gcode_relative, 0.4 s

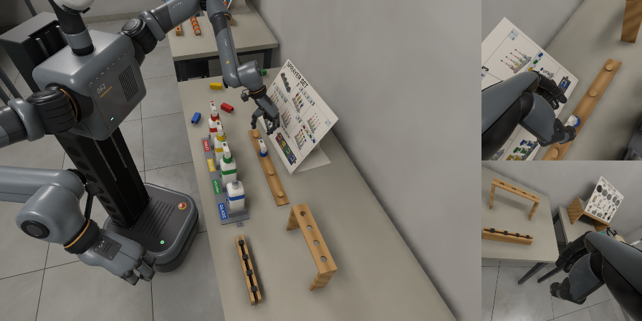R 470 -469 1084, 0 0 -100, 100 0 0, 28, tips 16 24 123, 26 69 124, 6 69 124, -13 40 66. L 569 187 942, -22 -14 -97, -96 -14 23, 43, tips 17 -17 124, 26 -76 124, 6 -76 124, -13 -40 67. Base. Camera 763 -617 1720, -21 61 -76, 94 33 0

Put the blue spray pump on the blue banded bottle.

T1 G91 G1 X0.0 Y0.0 Z0.0 A0.0 B0.0 C0.0 S28.1
T2 G91 G1 X10.5 Y21.6 Z-63.1 A5.0 B5.3 C21.1 S42.6
